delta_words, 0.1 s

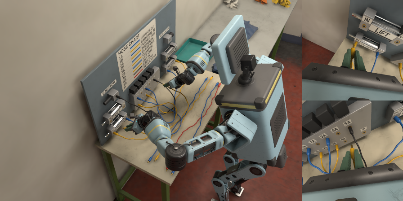R 30 1333 1419, -63 65 42, 64 14 75, 12. L -209 1299 1026, -73 65 22, 28 0 96, 12. Base. Camera 1489, -4 72 69, 100 6 0

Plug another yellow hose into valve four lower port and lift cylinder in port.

R left 42 down 33 tipnear 1 ccw 6 tipleft 1 close 12 L left 25 up 8 away 11 cw 8 close 12 B500500500
